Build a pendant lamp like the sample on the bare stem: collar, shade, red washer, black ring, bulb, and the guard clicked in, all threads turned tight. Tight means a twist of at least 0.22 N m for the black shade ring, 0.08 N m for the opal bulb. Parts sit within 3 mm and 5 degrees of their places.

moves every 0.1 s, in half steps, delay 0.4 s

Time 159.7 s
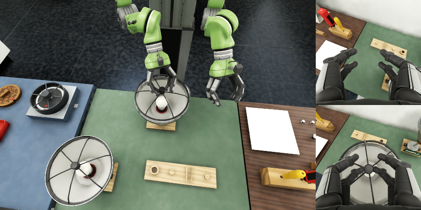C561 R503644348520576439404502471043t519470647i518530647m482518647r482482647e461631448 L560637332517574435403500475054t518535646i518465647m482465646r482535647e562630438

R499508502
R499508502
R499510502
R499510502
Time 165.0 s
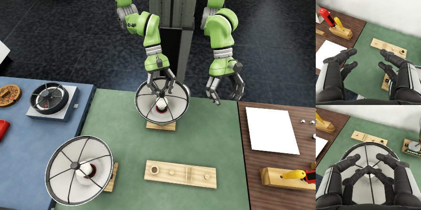C561 R503647348520575437404502471036t519474647i518526647m482505645r482494645e460633449 L560637333517574435403500475054t518535646i518465647m482465646r482535647e562630438

R497478501t500502500i500497500m500518502r500483502
R491456501500502500500t500496500i500503500m500523502r500477502
R460448502502514501500t500491500i500509500m500527501r500473501
R425460505506526500500t500485500i500515500m500523500r500477500 L499500502
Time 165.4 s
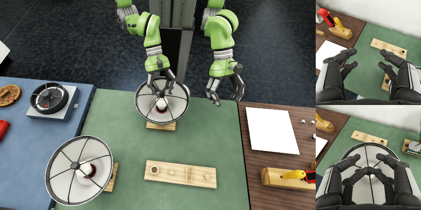C561 R503647347520575437404502471036t519474647i518526647m482506645r482493645e460633449 L560637332517574435403500475054t518535646i518465647m482465646r482535647e562630438

R399476508508536501500t500483500i500518500m500521500r500479500
R386490510506540502500t500486500i500515500m500516500r500484500
R382496508503542503500t500491500i500510500e501502515
R382498508503542505500e503506509
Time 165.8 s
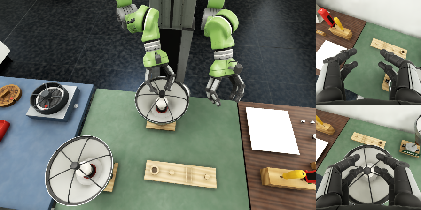C561 R497639347516576437403502478045t519469647i518530647m482528647r482471647e461630448 L560637332517574435403500475054t518535646i518465647m482465646r482535647e562630438

R384500507501542504500
R389498506499540504500
R405500507497534503500m500501500
R424498507497528503500
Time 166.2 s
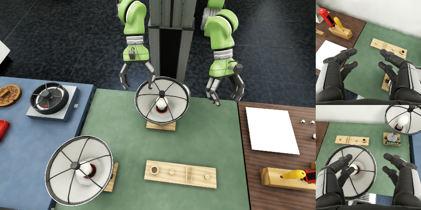C561 R473637349498578438400502506077t519453647i518546647m482546647r482453647e461630451 L560637332517574435403500475054t518535646i518465647m482465646r482535647e562630438

R450500505497518503500
R470500503499512502500
R487500502499506502500
hold
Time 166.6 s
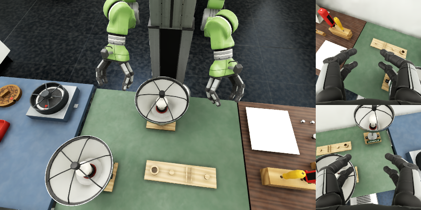C561 R451636350481577439405501531079t519452647i518547647m482548647r482452647e463630453 L560637332517574435403500475054t518535646i518465647m482465646r482535647e562630438

hold
hold
hold
hold
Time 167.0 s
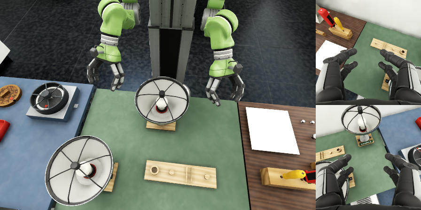C561 R445636351476577440407500538079t519452647i518547647m482548647r482452647e463630452 L560637332517574435403500475054t518535646i518465647m482465646r482535647e562630438

hold
hold
hold
hold
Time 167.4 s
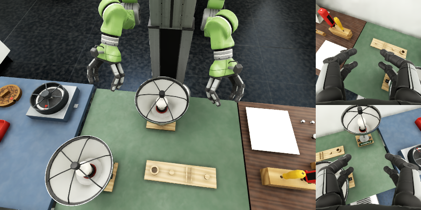C561 R445636351476577440407500538079t519452647i518547647m482548647r482452647e463630452 L560637332517574435403500475054t518535646i518465647m482465646r482535647e562630438

hold
hold
hold
hold
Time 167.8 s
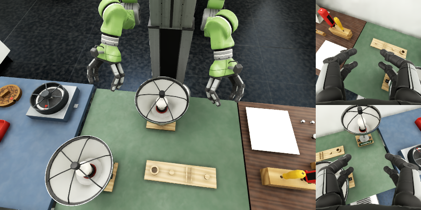C561 R445636351476577440407500538079t519452647i518547647m482548647r482452647e463630452 L560637332517574435403500475054t518535646i518465647m482465646r482535647e562630438

done
